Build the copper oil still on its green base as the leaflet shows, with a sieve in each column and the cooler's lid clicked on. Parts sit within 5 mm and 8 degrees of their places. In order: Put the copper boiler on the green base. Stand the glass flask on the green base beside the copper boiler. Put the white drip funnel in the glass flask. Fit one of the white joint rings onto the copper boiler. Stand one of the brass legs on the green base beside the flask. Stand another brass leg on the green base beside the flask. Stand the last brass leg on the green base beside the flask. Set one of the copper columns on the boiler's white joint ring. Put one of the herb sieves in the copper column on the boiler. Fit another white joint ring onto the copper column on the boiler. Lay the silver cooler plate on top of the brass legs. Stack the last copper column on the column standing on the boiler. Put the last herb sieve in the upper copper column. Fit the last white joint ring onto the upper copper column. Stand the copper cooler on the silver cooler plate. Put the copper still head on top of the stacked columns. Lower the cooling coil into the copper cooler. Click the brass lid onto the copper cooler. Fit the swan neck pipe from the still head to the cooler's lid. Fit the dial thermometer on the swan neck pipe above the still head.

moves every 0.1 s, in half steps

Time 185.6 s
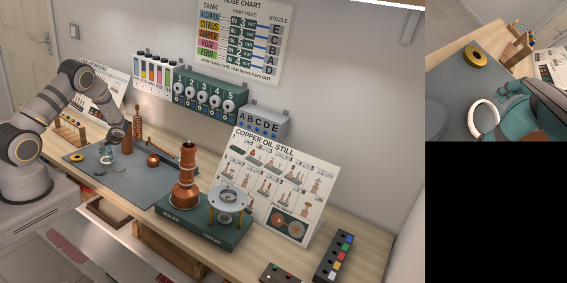C529 R401697551500600500430500572071t512497605i520580606m505581606e402585494

R500524500
hold
hold
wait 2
Rt500504500i500497500m500495500
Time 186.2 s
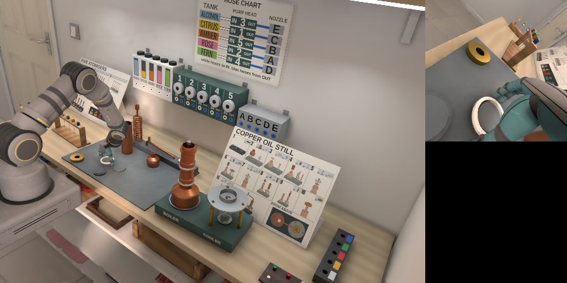C529 R400699551500600500430500571071t512497605i520580606m505581606e403587495

hold
hold
Rt500503500i500497500m500495500
Rt500503500m500495500
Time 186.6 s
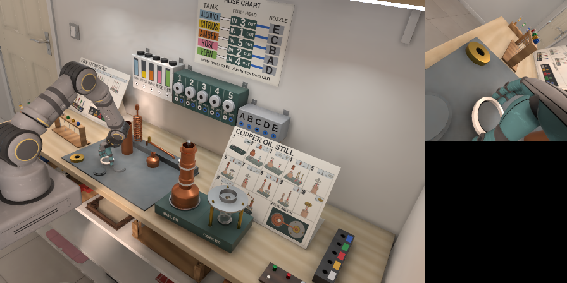C529 R400699551500600500430500571063t513501605i520578606m505576606e403587495

Ri500497500m500495500
Rt500503500i500497500m500495500
Rt500503500m500495500
Rt500498500i500497500m500500499
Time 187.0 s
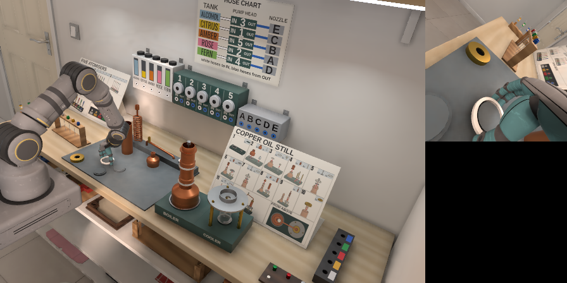C529 R400699551500600500430500571056t513504605i520573606m505570606e403587495

hold
Ri500497500
Rt500498499i500497499
Ri500497500
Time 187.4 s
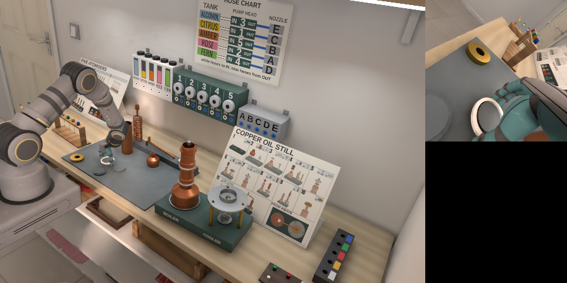C529 R400699551500600500430500571057t513501604i520570605m505571605e403587495

Rt500499500i500496500
Rt500503500i500499500m500499500
Rt500509501i500497500m500496500
Rt500513501i500495500m500494500
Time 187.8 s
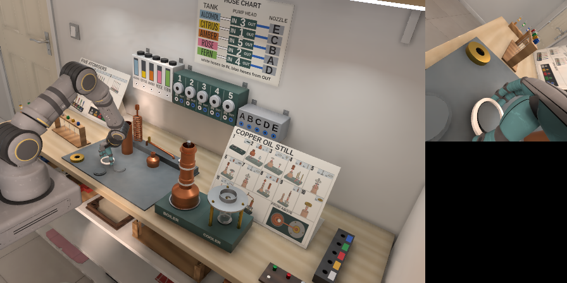C529 R400699551501600500430500571054t513503605i520569606m505570605e403587495

Rt500512500i499494499
Rt501512500i499492499m500494499
hold
hold
R503472500
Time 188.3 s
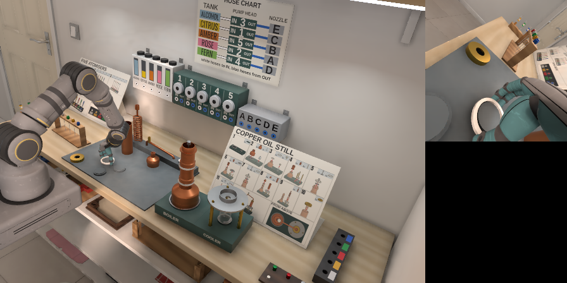C529 R400699551501600500430500571053t513504605i520569605m505569605e403587495

R507444495500504500500e478460483
R529418480500514500500
R553406461500526500500
R587404438500542500500
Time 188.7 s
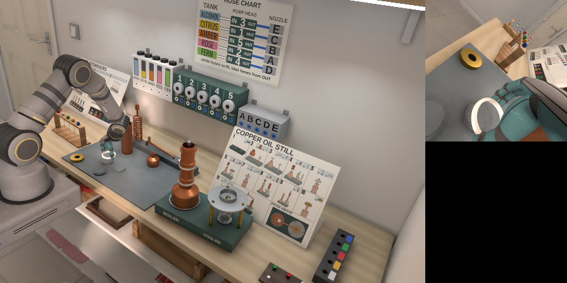C529 R404689549501600500434500575053t513504605i520569605m505569605e400579490

R608406420500554500500
R622406410499560501500
R626402406499564501500
R625398407499562501500
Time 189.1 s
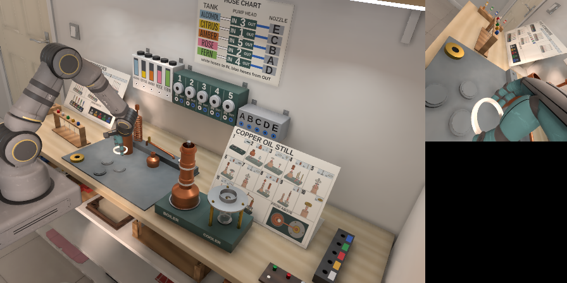C529 R419675538501600500456500590053t513504605i520569605m505569605e398568477

R623394409500562500500
R622390408500560500500
R623390409500560500500
R623390409499560501500
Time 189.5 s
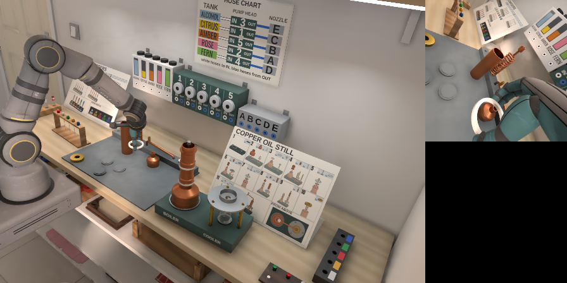C529 R441656522500600500493500600053t513504605i520569605m505569605e393561465

R623392409499562501500
R623394409499562501500
R625396407499564499500
R628398407499564499500
